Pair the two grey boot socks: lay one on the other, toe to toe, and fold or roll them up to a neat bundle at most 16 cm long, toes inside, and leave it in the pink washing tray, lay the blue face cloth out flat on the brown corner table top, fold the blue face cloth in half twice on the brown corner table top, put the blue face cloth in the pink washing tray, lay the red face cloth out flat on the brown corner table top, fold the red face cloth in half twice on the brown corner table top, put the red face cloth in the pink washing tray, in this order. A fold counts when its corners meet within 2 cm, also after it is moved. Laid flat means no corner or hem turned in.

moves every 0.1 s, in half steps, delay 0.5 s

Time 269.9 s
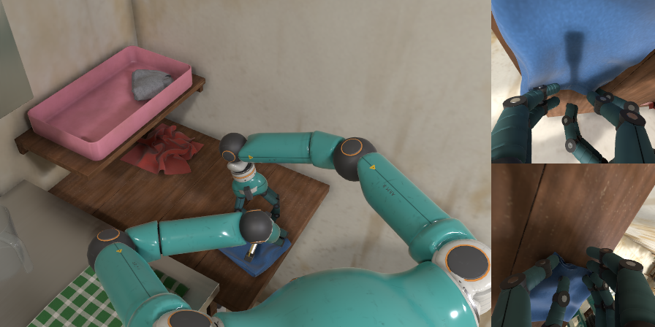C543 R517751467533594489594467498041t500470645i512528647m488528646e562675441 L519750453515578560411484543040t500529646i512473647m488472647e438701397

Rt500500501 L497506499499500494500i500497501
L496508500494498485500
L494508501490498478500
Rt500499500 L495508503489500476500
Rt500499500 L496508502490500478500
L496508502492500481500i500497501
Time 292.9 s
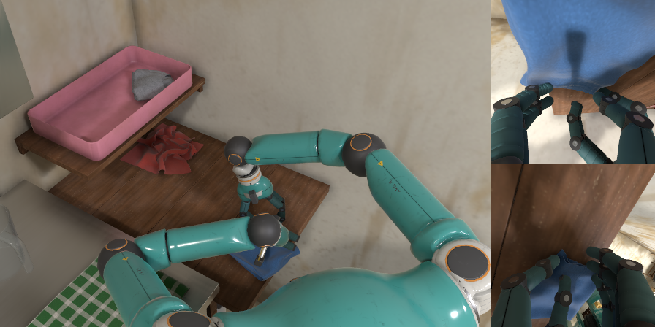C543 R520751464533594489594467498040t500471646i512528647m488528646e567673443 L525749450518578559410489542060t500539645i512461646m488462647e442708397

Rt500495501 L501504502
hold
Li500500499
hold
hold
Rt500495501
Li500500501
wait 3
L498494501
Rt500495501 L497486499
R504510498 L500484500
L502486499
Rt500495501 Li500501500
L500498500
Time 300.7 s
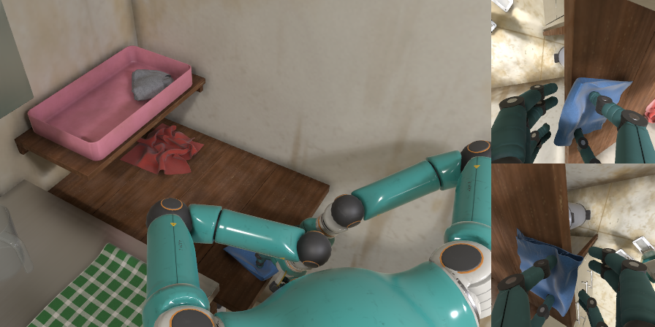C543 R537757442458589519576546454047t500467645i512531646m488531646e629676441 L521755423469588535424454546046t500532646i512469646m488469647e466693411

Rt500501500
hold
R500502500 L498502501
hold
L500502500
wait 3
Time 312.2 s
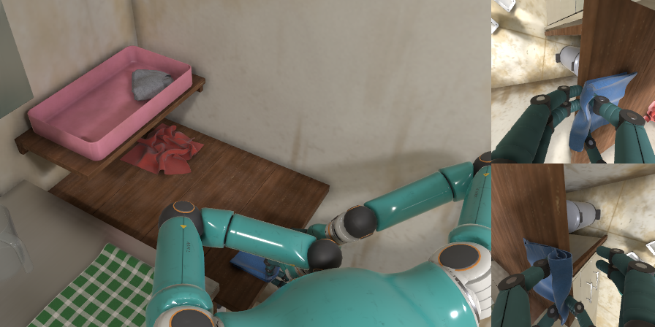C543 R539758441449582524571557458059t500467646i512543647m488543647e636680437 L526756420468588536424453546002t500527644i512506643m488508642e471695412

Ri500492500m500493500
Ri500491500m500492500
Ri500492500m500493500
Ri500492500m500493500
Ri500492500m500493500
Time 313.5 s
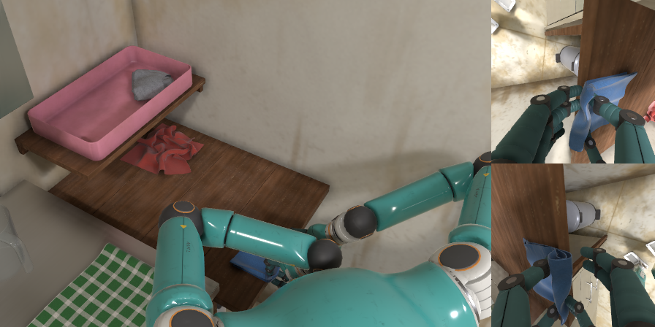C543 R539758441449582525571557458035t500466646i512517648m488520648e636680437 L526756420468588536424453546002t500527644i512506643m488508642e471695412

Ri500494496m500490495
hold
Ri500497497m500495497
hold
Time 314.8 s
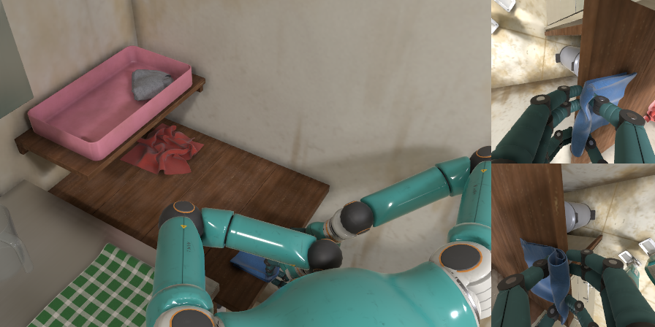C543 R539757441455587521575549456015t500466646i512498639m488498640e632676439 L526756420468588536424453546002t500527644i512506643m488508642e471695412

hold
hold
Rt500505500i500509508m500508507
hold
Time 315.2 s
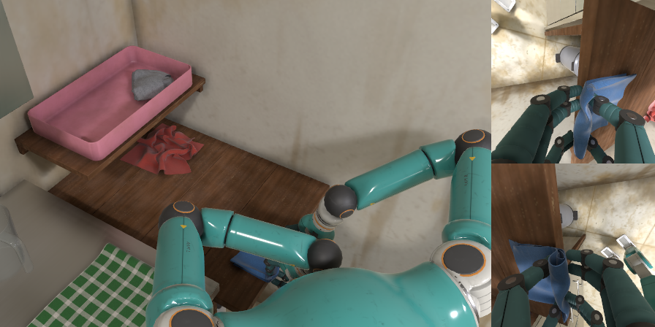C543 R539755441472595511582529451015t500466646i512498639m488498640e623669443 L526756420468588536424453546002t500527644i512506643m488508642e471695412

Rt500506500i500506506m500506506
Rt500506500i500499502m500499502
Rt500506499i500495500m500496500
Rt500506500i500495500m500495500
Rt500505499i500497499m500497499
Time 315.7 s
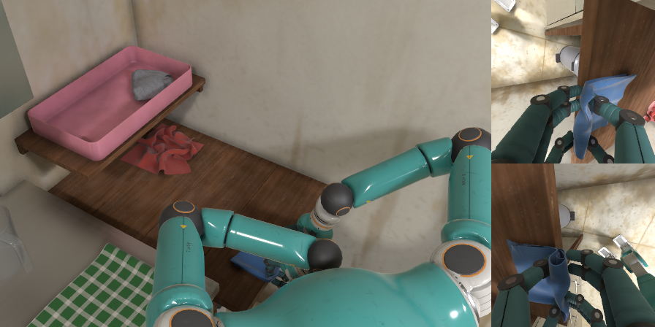C543 R539755441473596511582529451016t500467646i512500641m488499641e623669443 L526756420468588536424453546002t500527644i512506643m488508642e471695412

Rt500511497i500494497m500493497
Rt500517495i500490495m500489495
Rt500516495i500490495m500490495
Rt500512496i500492496m500492496
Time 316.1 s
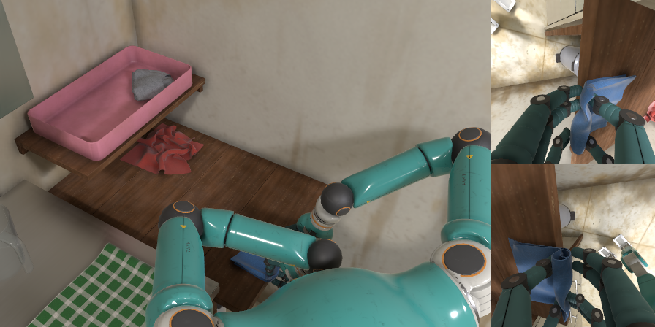C543 R539755441473596511582529451017t500471646i512504647m488504647e623669443 L526756420468588536424453546002t500527644i512506643m488508642e471695412

Ri500492496m500492496
hold
hold
hold
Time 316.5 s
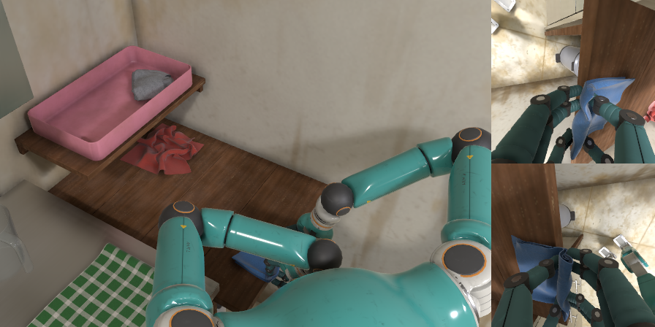C543 R539755441473596511582529451003t500478644i512499645m488498645e623669443 L526756420468588536424453546002t500527644i512506643m488508642e471695412

R492476506497500499500 L496484505495500496500e487472505
R483452511497502499500 L487460509491502491500e470444507
R473436517493504499500 L473436517483502482500i500505498e433440498
R466428521487506498500t500512496 L462424523475504475500t500490497e402450482
R460422524486510496500 L454416529472508474500
R460422524487514498500 L452416533475512475500
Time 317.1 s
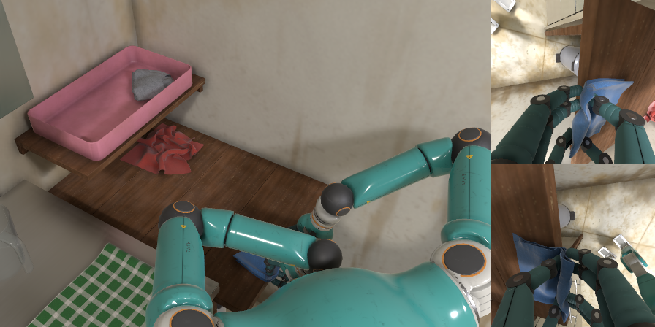C543 R539753441473596509582528450001t500480644i512498645m488497644e622668443 L526755420469588535424455547000t500524644i512506643m488508643e471693412

R460428524488522502500i500492496e473468501 L449424541484522483500
R460430526489532506500e475468500 L446428547495532491500t500490497
R460432526490538507500m500492496e477472499 L443432551503538496500
R460436526490538507500e477476499 L442436552507540501500
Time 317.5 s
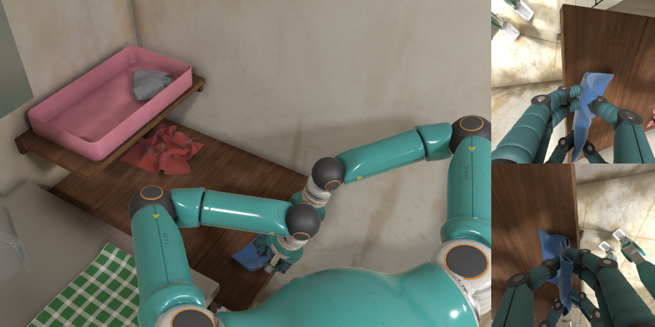C543 R533740445474597505580524445000t500480644i512498645m488497644e619662443 L520741424482596523420472554000t500524644i512506643m488507643e458684411

R460436526493540508500 L442434552510542501500t500490497
R461440525493540508500 L443438551510542501500
R460436526493540508500 L444436553510542501500
R461436525493540508500 L444436553510542501500
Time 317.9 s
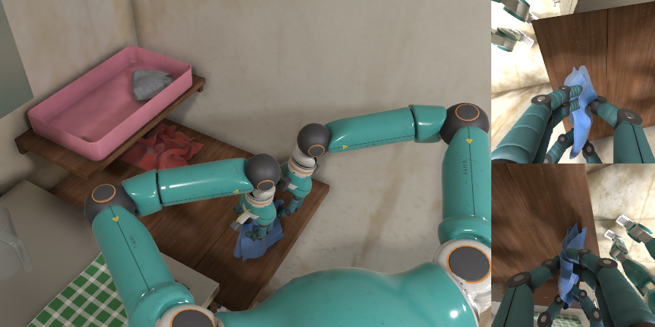C543 R523722451472596502564520426000t500480644i512498645m488497645e612653444 L507723435498599516433486573000t500523644i512506643m488507643e437673402

R464438526493540508500 L450436554511542503500
R468436529494540510500 L458436557513540507500
R472434533497538511500 L466436559516540509500
R478436535497538511500 L474434562519538510500
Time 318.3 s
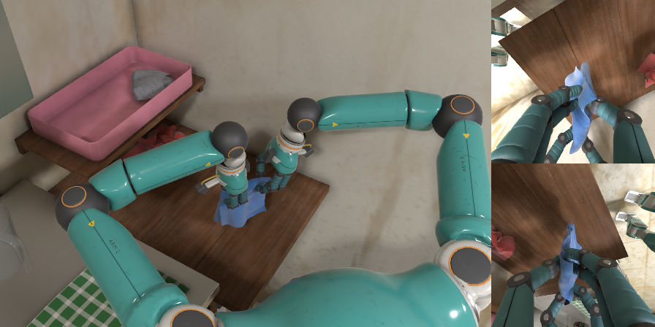C543 R514707457467594505537518409000t500480644i512498645m488497645e606647443 L494708446503597523459480589000t500523644i512506643m488507643e429666395

R482436535498538513500 L481434562520536512500
R485436535500538513500 L488434563521536514500
R489436538502536512500e488468486 L494436565522534515500
R490438537502536512500e487468484 L497438563524532515500
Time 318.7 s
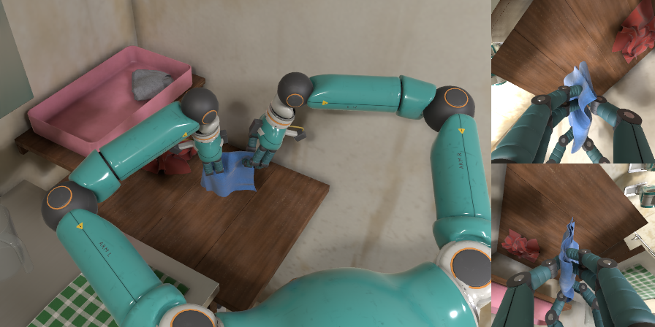C543 R507694463463592511511516402000t500480644i512498645m488497645e602643442 L486695458508595529484472595000t500523644i512506643m488507643e427662393

R490438537500536513500e483472486 L497438563525532516500
R490442540500534513500e482476487 L497442565525532516500
R489442542502534512500e477478487 L496442568528530514500
R486452546501532515500 L494452569530528513500
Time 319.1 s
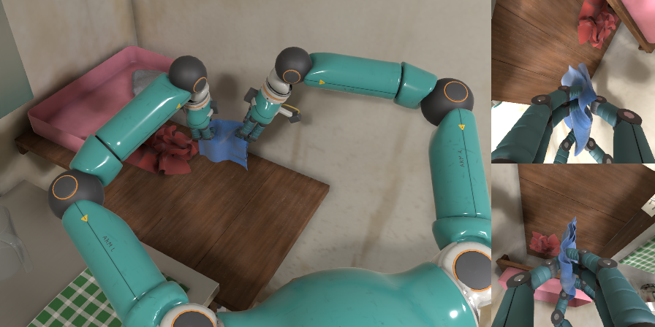C543 R503680471459589521481514403000t500480644i512498645m488497645e599637440 L482681472509591541514458590000t500523644i512506643m488507643e431657395

R482468551501530515500 L493468572533526512500
R482472555502528517500 L494472574536524508500
R481482558502526517500 L492486574536520508500
R480490561502524517500 L492492574538518507500
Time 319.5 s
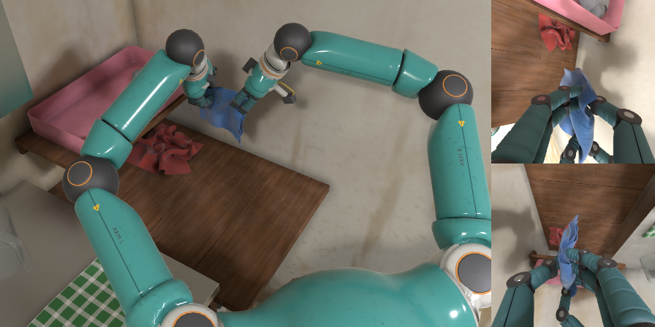C543 R501664481458584535451511413000t500480644i512498645m488497645e594629436 L481665489511582557542445572000t500523644i512506643m488507643e439651399

R480494561504522516500 L493496572539518504500
R479496559504520516500 L492496570536518503500
R482494551503518514500 L493496563531516504500
R486494542502516512500 L494496553529512503500
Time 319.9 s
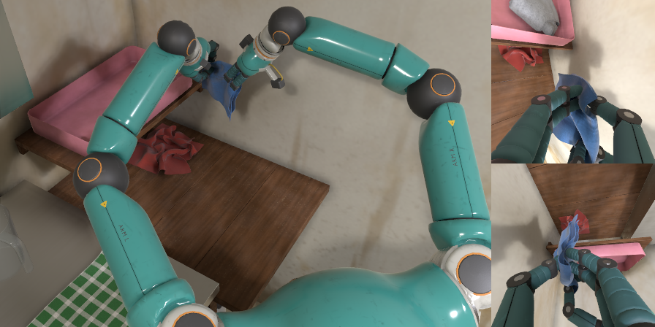C543 R498658492456579543434505425000t500480644i512497645m488497645e589629435 L480659503517569571556434550000t500523644i512506643m488507643e441652401

R488496533503512510500 L495498541524508503500
R491498525501510506500i500492496 L496498531517506502500
R496498514 L498500517510504501500
R499500503501502502500
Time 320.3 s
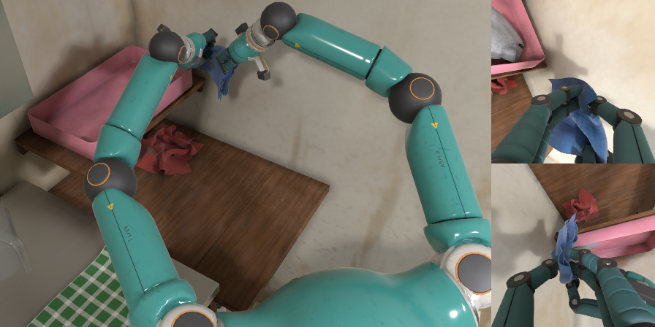C543 R493656506455572553422497438000t500480644i512497645m488497645e579633436 L479657521527546585565426520000t500523644i512506643m488507643e445660405

R499500498
hold
hold
hold
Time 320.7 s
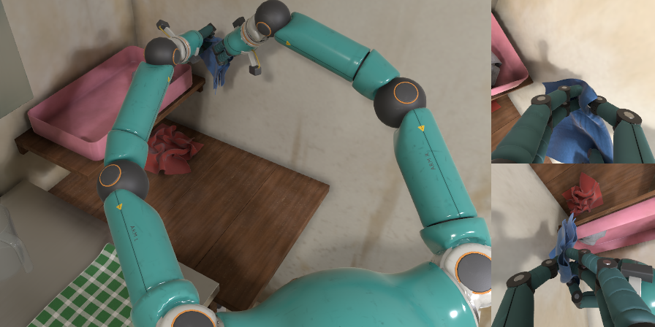C543 R491655512456570556418493443000t500480644i512497644m488497645e574635435 L478657528531535588566425506000t500523644i512506643m488507643e448663407

hold
R498498501
hold
hold
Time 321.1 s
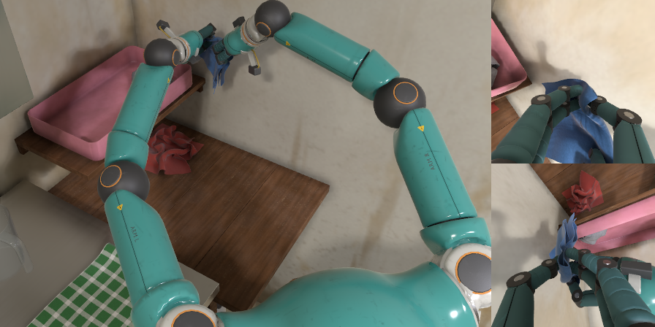C543 R491655512455569557418493444000t500480644i512497644m488497645e575635436 L478656528531535589566425506000t500523644i512506643m488507643e448663407

hold
hold
hold
hold
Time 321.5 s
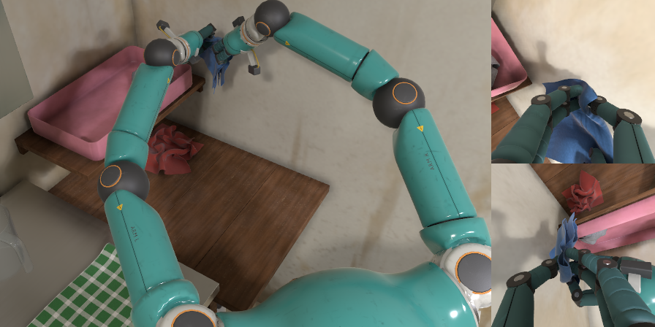C543 R491655512455569557418493443000t500480644i512497644m488497645e574635435 L478657528531535589566425506000t500523644i512506643m488507643e448663407

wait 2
B504497506
B511491517
B518484529
B525478540
B531474548
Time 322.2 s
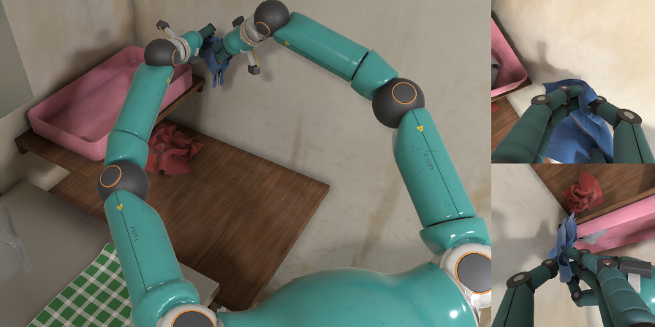C543 R491655512455569557418493443000t500480644i512497644m488497645e574635435 L478657528531535589566425506000t500523644i512506643m488507643e448663407

B535471554
B538469558
B539469560
B537470559
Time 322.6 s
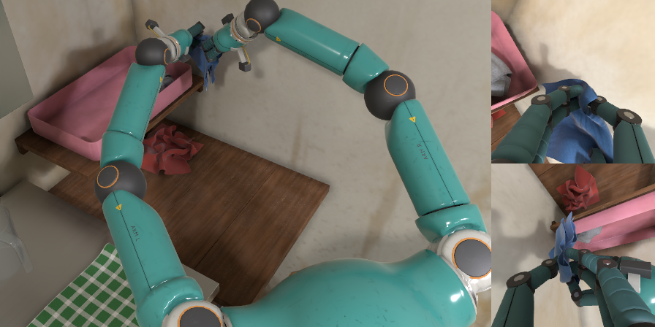C543 R483655515452569554422494438000t500480644i512497644m488497645e571635442 L469656530525534590566425510000t500523644i512506643m488507643e447663407

B535472555
B531474549
B525478540
B519484530
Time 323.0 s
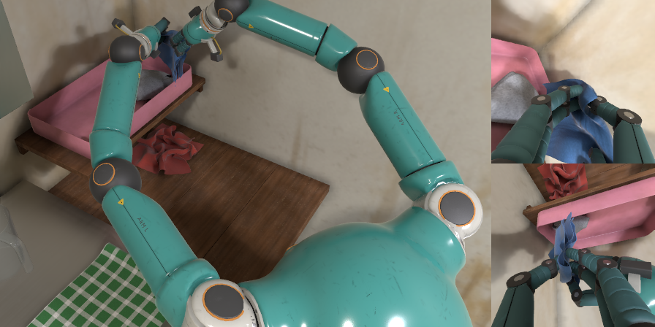C543 R461655521443569545433493426000t500480644i512497645m488497645e561635463 L445656534509535593563425521000t500523644i512506643m488507643e444663409

B512490519
hold
hold
hold
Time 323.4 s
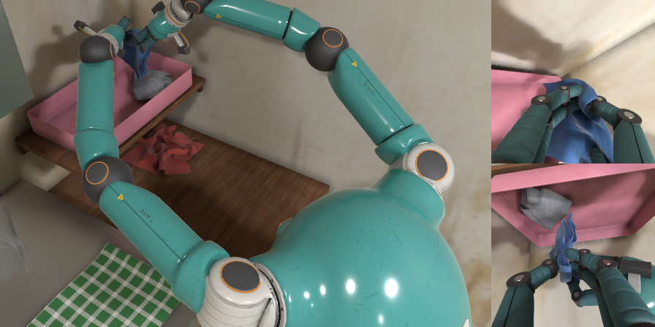C543 R437655524436569534447493415000t500480644i512497645m488497645e544635487 L419657533493535593558425532000t500523644i512506643m488507643e440663410

hold
hold
hold
hold
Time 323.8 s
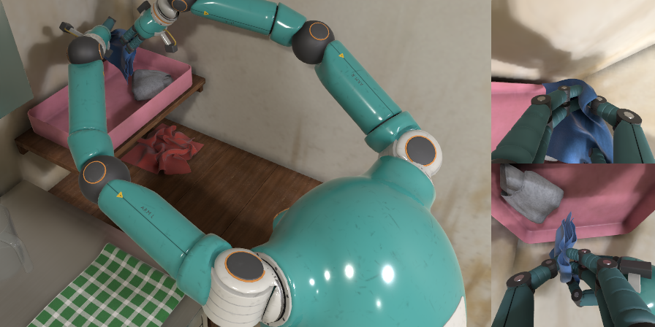C543 R432656524435569532450493414000t500480644i512497645m488497645e540635490 L414657533490535593557425534000t500523644i512506644m488507643e439663410

hold
hold
hold
hold
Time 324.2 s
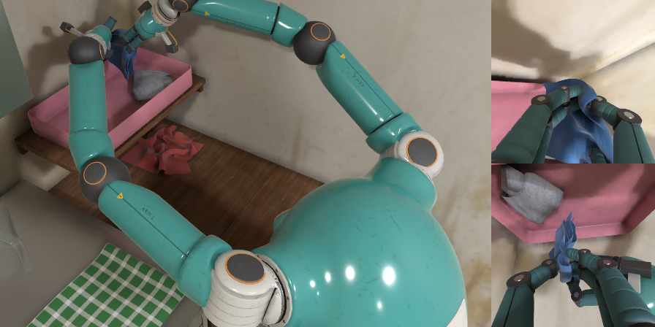C543 R432655524435569532450493414000t500480644i512497645m488497645e540635490 L414657532490535593557425534000t500523644i512506644m488507643e439663410

hold
hold
hold
hold
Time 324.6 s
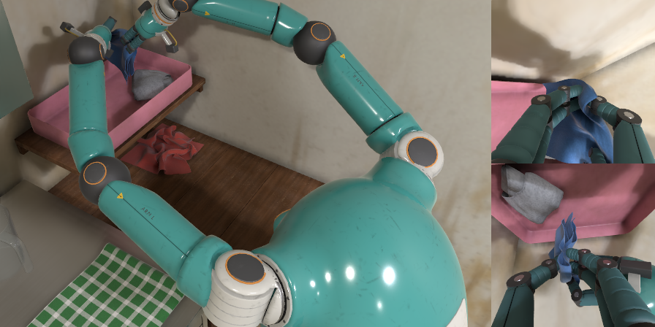C543 R432655524435569532450493414000t500480644i512497645m488497645e540635490 L414657532490535593557425534000t500523644i512506644m488507643e439663410

hold
R505522497500500491500 L504520498493500499500
R510546493497502481500 L506542494483500498500
R508564485498504476500 L501558488478502496500
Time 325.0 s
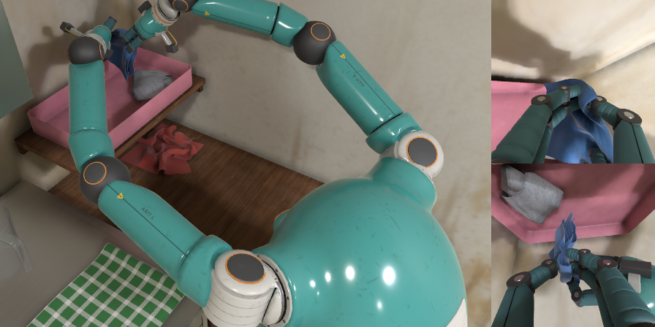C543 R432655524435569532450493414000t500480644i512497645m488497645e540635490 L414657532490535593557425534000t500523644i512506644m488507643e439663410

R501570477505502475500 L493564479473502496500
R485568463509502479500 L481564465473500496500
R471560450515502485500 L467556452474500498500
R463556443519500490500 L462554446474500498500
R462554441520500491500 L462552446476500497500
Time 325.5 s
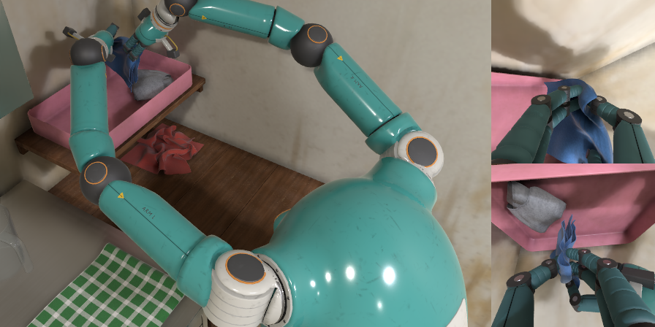C543 R434662522442575532449497414000t500480644i512497645m488497645e539636489 L415663531490542590557428540000t500523644i512506644m488507643e439663410

R460552442521500493500 L460548447480500497500
R458544443525498496500 L455542447483500498500
R459536445525496500500 L458534448486500499500
R465528451522496504500 L461528453488500499500
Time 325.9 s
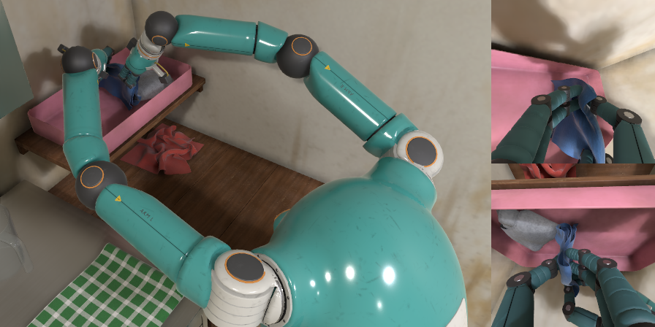C543 R428678512454579541449514415000t500480644i512497645m488497645e529640481 L409678521492562578555437555000t500523644i512506644m488507643e436665407

R472522461519496506500 L471518463490500499500
R479514470514496506500 L477510474493500499500
R489506483 L488506486496500500500
hold
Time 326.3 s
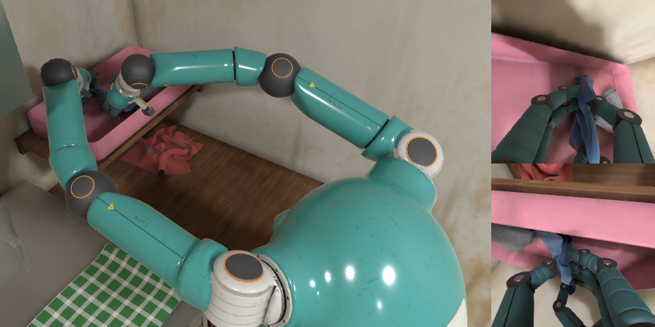C543 R420687501456573552450529418000t500480644i512497644m488497645e522644472 L401687510493571570554444562000t500523644i512506644m488507643e434666404

hold
hold
R502500504t500511496i500493497m500493496 L502500504i500504498m500503499
R503500505t500505498i500504500m500504499 L503500505t500495498i500493501m500492501
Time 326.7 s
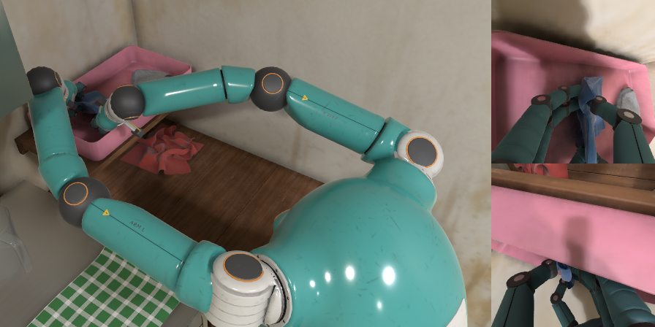C543 R414691493452565560451537421000t500480644i512497644m488497645e516648464 L394691502494575566554447565000t500523644i512506644m488507643e431667400

R503500505t500496501i500521503m500521502 L504500507t500502500i500478503m500478503
R505500504t500491501i500529502m500527501 L506500506t500507501i500474502m500473502
R506500506t500490502i500528502m500525502 L506500506t500509502i500476502m500475502
R504500507i500518500m500517501 L506498506i500482500m500481501
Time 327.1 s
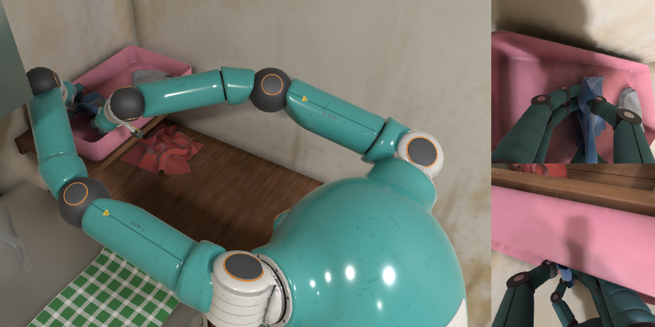C543 R414691493452565559452537421000t500480644i512497644m488497645e516648464 L394691502494575565554448566000t500523644i512506644m488507643e431667400

R503500505i500511499m500508500 L506498506i500489501
R503500505i500506499 L503500505i500494500
L502500504
R501500502
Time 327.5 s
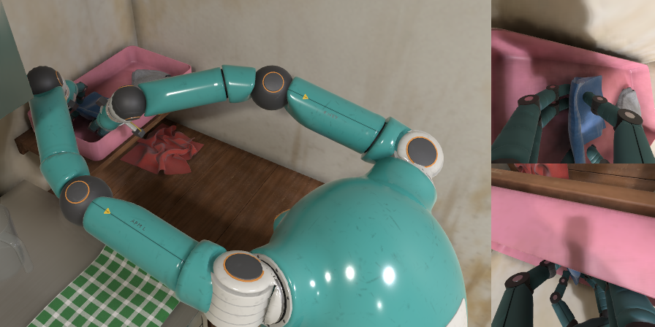C543 R415691495452565559452537421024t500475645i512517647m488516646e517647465 L395691504494575565554448566022t500525645i512486646m488486646e432667401

Ri500498500
Ri500497500
Ri500496501
hold
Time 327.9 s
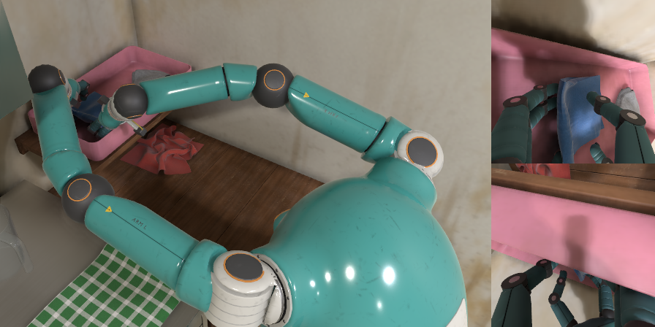C543 R416691496452565559451537421042t500471646i512531646m488528646e518647466 L396691505494575565554448566040t500529645i512473647m488472646e432666402

L499500498
Ri500499500
hold
hold
R491496484503498501500 L493490488
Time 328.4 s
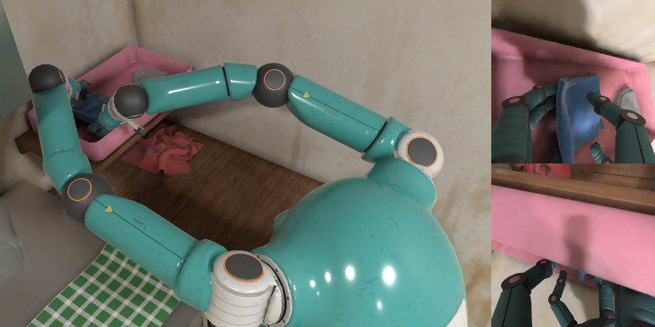C543 R416691496452565559451537421041t500471646i512530646m488528646e518647467 L396691505494575565554448566040t500529646i512472646m488472646e432666402

R483490468501498502500 L489480476
R489470467493500504500 L497464474499500498500
R501452477482500505500 L507452478496500497500
R509438488476502506500 L514444483495500498500
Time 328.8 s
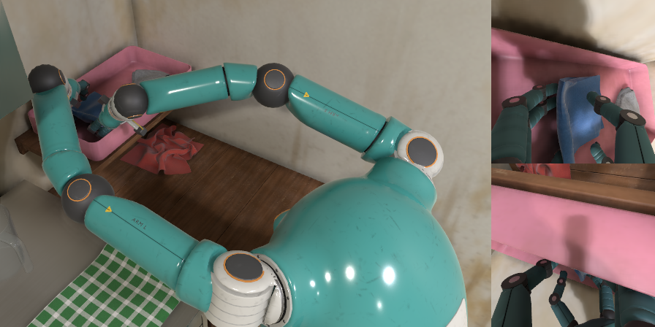C543 R416691496452565559451537421040t500471646i512528647m488528646e518647467 L396691505494575565554448566040t500529646i512472646m488472646e432666402

R515440490473502505500 L519446485495500498500
R524448489470502503500 L522454486493500499500
R531458490468500499500 L525464487493500499500
R535468493469500496500 L528472492490500499500
